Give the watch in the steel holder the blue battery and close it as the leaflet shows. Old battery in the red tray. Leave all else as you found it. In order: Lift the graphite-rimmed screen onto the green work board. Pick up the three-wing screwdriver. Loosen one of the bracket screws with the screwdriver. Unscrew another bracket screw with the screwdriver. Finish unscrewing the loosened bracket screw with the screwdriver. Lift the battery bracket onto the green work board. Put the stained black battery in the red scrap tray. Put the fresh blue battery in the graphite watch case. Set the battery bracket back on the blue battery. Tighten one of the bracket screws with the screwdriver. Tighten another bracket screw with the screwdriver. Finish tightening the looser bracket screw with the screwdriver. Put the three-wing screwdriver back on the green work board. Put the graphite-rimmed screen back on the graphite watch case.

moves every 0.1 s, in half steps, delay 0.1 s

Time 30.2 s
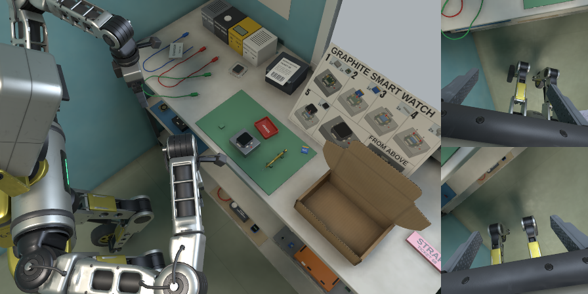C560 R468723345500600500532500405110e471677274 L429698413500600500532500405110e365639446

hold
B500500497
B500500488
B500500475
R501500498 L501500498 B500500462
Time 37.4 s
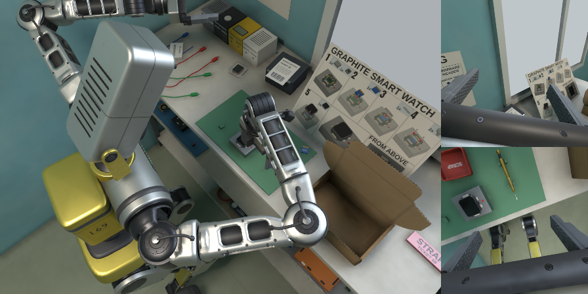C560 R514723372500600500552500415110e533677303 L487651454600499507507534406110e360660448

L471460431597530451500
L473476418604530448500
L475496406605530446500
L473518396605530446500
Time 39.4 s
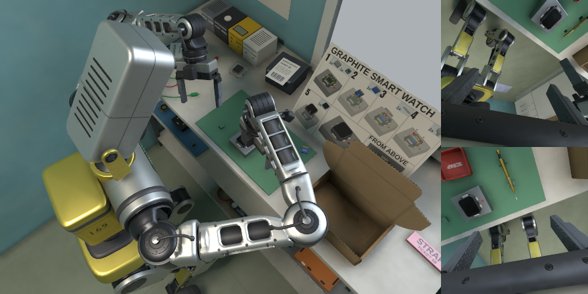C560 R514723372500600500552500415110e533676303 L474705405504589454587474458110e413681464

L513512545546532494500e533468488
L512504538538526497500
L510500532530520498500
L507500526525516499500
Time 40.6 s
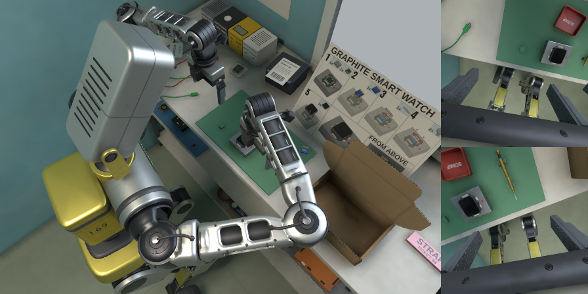C560 R514722372500600500552500415110e533676302 L479709418500600500566500425108e423672460

R548464442 L562532462500500500488
R556458432 L572538456
R557458428 L577542452500500500489
R558458427 L578542453
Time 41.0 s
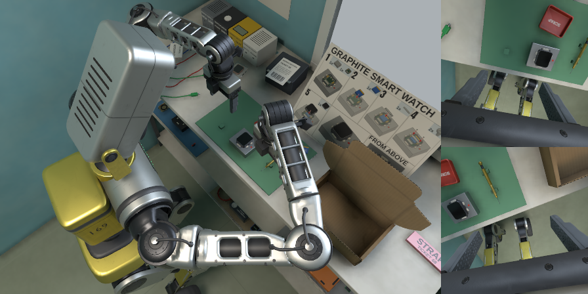C560 R524715360500600500552500415110e533675289 L492715411500600500566500425083e436671455

R558456427e482476434 L576544454499500497494
R555458429e479472440 L562552462
R551462436 L543558473
R538472452e487490469 L523552487
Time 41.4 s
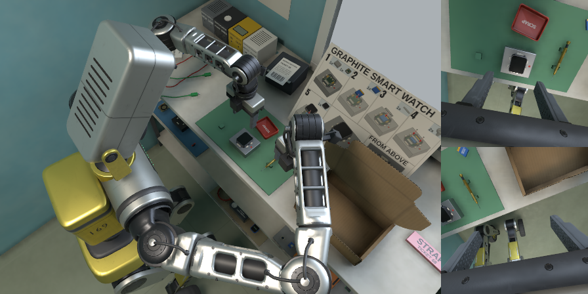C560 R536706344500600501552501415110e529671275 L507725401500600500566500425066e450675445

R525480468e489484478 L508540497
R512490486e493490487 L500520500
Re497496496 L500508500
hold
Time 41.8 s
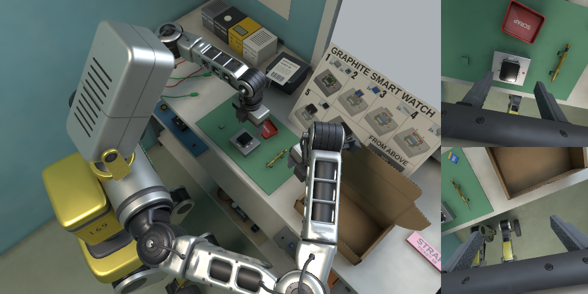C560 R542701337500600500553500415110e527669269 L510733400500600500566500425066e453679444

hold
hold
R500500500
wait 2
L496512500500498500496
L491526500500498500489
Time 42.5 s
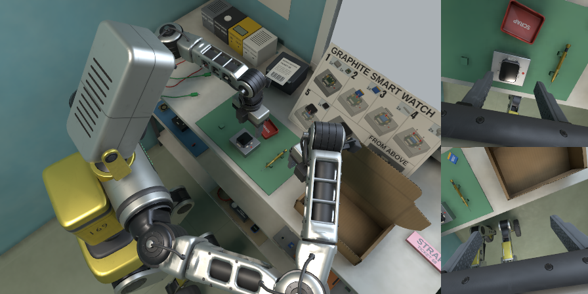C560 R542702337500600500552500415110e527669270 L510733400500600500566500425066e453680444

L488544498
L485554499499500502496
L487552500
L489542499
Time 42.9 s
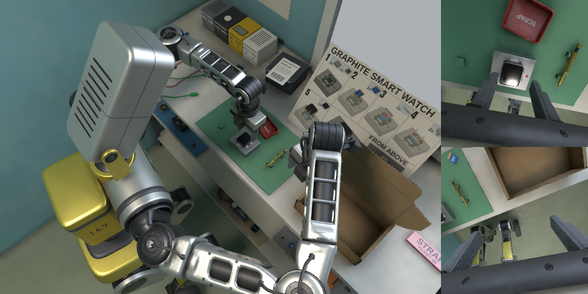C560 R542702337500600500552500415110e527669270 L508742399500600500566500425051e452684445

L494530499
L496522498
L500512500
hold
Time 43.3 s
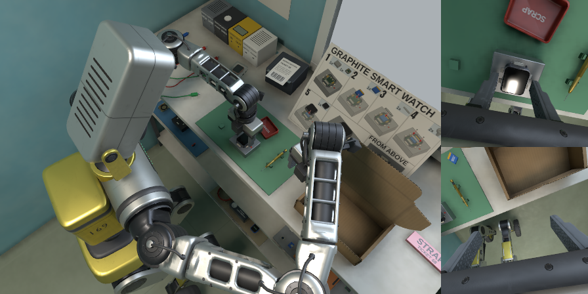C560 R542702337500600500552500415110e527669270 L506749399500600500567500425051e451687445

hold
L500498500500500500460
L500498500500500500460
L500500500500500500460
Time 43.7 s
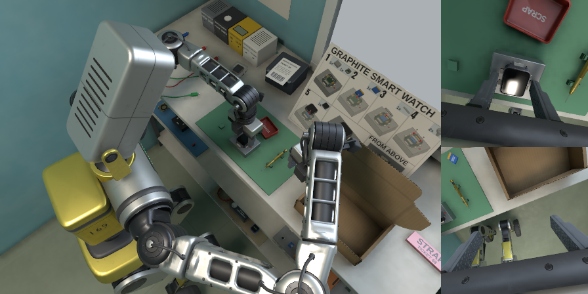C560 R542702337500600500552500415110e527669270 L506749399500600500567500425049e451688445

L500500500500500500490
L500500500500500500490
L500500500500500500490
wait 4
L500490500
L500480500
L500468500
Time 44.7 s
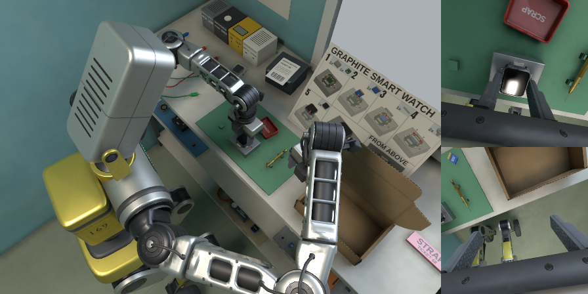C560 R542702337500600500552500415110e527669270 L506748399500600500566500425040e451687445

L500468500e500478500
L500478500e501478498
Le500494500
hold
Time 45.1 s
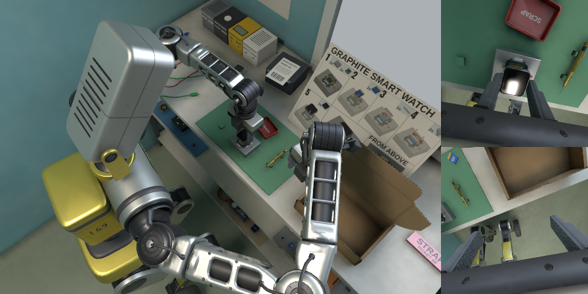C560 R542702337500600500552500415110e527668269 L506743399500600500567500425040e451683446

R500498500
hold
hold
hold
R500500500500544500492 L497502519
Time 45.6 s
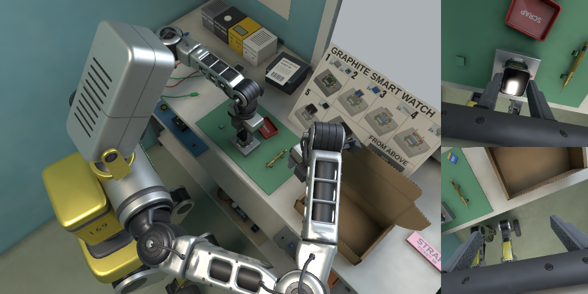C560 R542702337500600500552500415110e527668269 L506743399500600500567500425040e451684446

R500500500500590500485 L494502542
R499500502500608500500 L491506570
R500500500500610500492 L490510589
R500500500500610500500e495488497 L489522596502498501500
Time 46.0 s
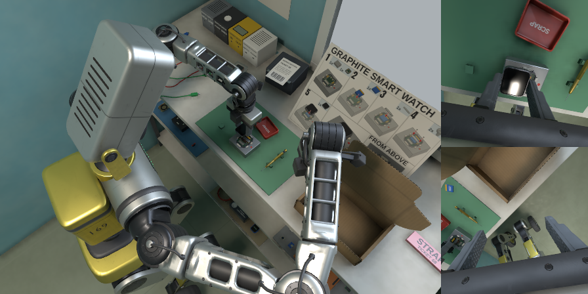C560 R542702337500600500503500400095e527668269 L505743408500600499566500425040e446684449

R500500500500610500492 L491536588
R500498500500610500500 L493550553
R500500500500610500493 L499556520
R500500500500610500500e496488498 L499546502
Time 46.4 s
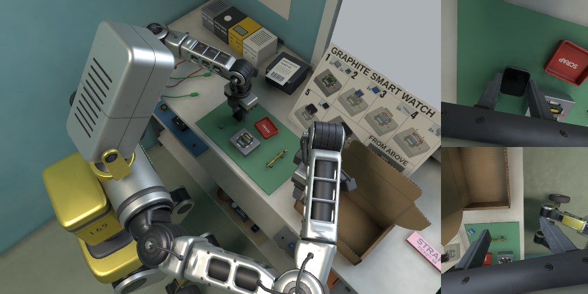C560 R542701337500600500430500429079e526666269 L503751425499600500567500426040e438688455

R500500500500608500492 L501528498
R500500500500608500500 L500512500
R500502500500602500500 L500504500500500500512
R500500500500566500500
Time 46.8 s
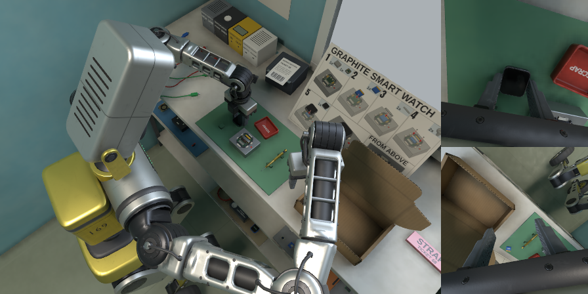C560 R542701337500600500400500502064e525664269 L503757425499600500567501426040e439691454

hold
hold
R500500500500500500500
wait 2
R500500500500544500493e496492498 L500482500
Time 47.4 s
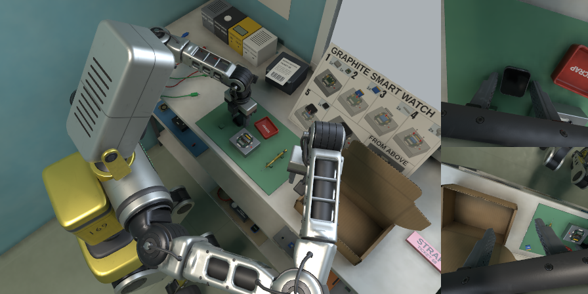C560 R542701337500600500405500531064e525664269 L503758425499600500567501426052e439691454

R500500500500590500485 L501462498
R500500500500608500500 L501438498
R500500500500608500492e496488500 L505426491500500500495
R500500500500610500500 L523440465
